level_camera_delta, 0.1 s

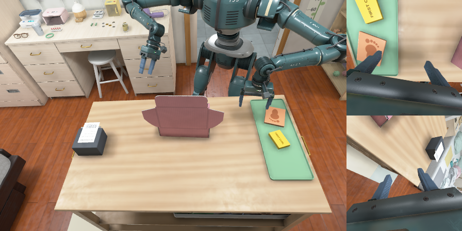R -202 690 863, -37 77 -52, -44 -64 -63, 65. L 306 760 655, -1 100 -7, -97 1 23, 107. Base. Camera 867, -7 77 63, 100 9 0

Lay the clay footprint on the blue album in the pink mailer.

R500500500500500500500 L564515504500507500500
